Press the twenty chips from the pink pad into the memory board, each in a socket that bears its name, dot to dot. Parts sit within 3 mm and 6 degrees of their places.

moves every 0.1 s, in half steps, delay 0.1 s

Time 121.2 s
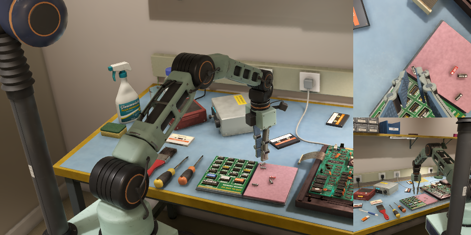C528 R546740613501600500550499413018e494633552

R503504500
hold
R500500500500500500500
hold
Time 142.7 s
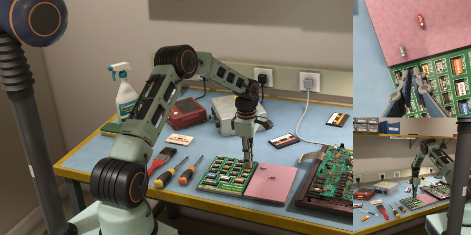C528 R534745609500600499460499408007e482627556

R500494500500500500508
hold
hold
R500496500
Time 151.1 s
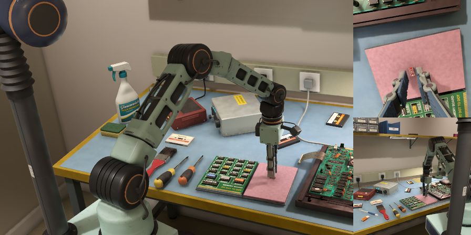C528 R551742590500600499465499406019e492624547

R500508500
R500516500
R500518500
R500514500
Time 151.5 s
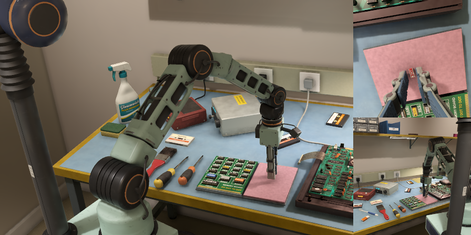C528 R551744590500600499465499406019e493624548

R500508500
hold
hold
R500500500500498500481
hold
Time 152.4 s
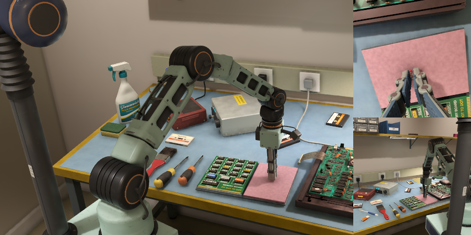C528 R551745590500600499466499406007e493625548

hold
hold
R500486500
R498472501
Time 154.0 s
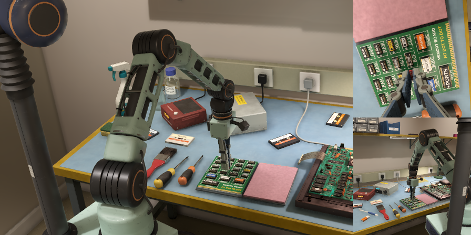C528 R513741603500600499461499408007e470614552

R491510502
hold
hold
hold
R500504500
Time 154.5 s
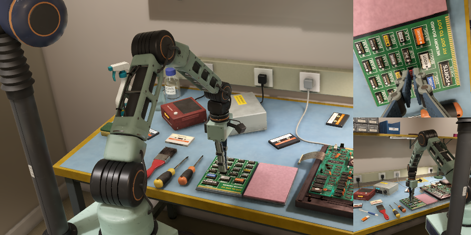C528 R511743603500600499461499408007e469615553

R500508500
R501512502
R501514502
R500522500
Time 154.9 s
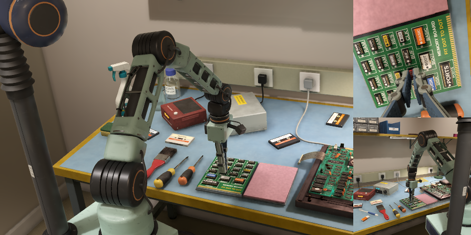C528 R511744604500600499461499408007e470616553

R500532500
R500538500500500500500
R500540500
R500526500
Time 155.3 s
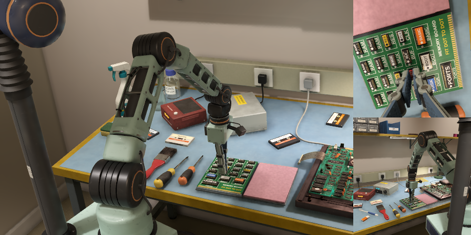C528 R511745604500600500461500408007e470616554

R500510500
R500502500
R500494500
hold
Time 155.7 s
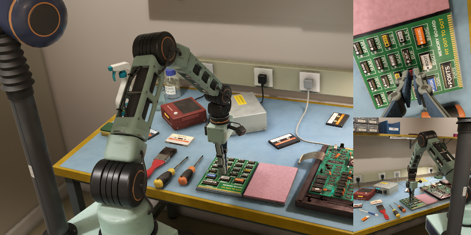C528 R511745604500600499461499408007e470616554

hold
R500494500500500500510
R500494500500500500508
R500494500
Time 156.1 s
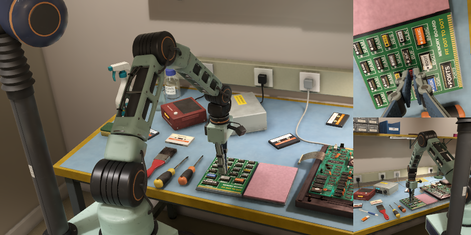C528 R511745604500600499461499408008e470616553

hold
R500500500
R500488500
R499472498500500500540
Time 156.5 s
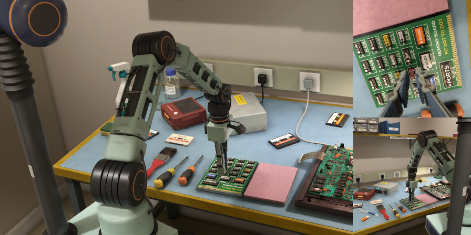C528 R511744604500600499461499408015e470615553

R498460494500500500540
R496452488500500500540
R491440479500502500540
R486430470500502500533
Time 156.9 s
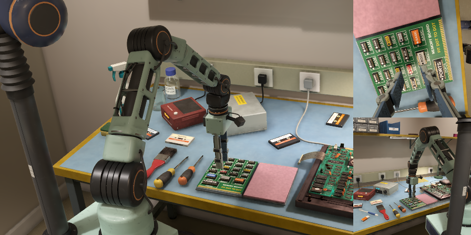C528 R510734602500600500460500408044e468610549

R483426460
R482428455
R481434457
R482442458
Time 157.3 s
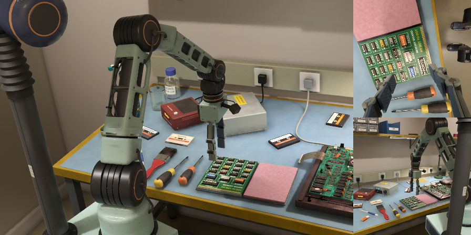C528 R507718593500600500460500408070e462599538

R485456466
R490472478
R494486489
hold
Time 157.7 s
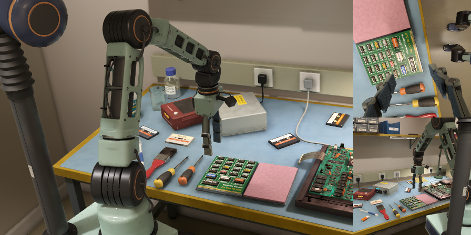C528 R504709586500600500460500408070e458593528

hold
hold
hold
hold
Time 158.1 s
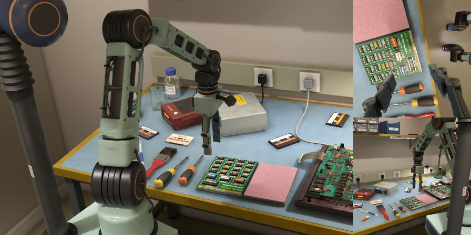C528 R504709586500600499460500408070e458592528

hold
hold
hold
hold
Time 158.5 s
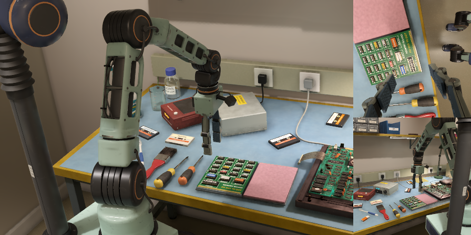C528 R504709586500600499460500408070e458592528

hold
hold
hold
hold
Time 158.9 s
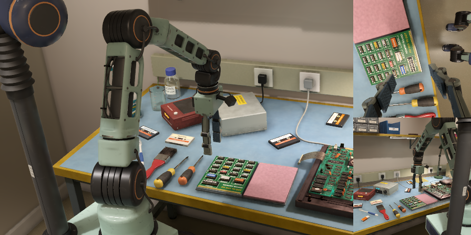C528 R504709586500600499460500408070e458592528

done
